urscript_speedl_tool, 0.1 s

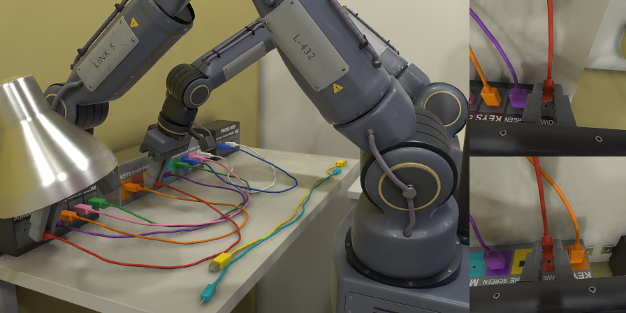R -173 295 954, -38 91 19, -44 0 -90, 12. L -304 296 693, -38 91 19, -46 0 -89, 12. Base. Camera 345, 0 25 97, 100 0 0

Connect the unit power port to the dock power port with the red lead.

speedl(in_tool([-0.002, -0.017, 0.001, 0.00, 0.00, 0.00]), a=5) # right
rq_move(255) # right
speedl(in_tool([-0.008, -0.005, -0.003, 0.00, 0.00, 0.00]), a=5) # left
rq_move(255) # left
set_base([0.000, 0.000, 0.00])
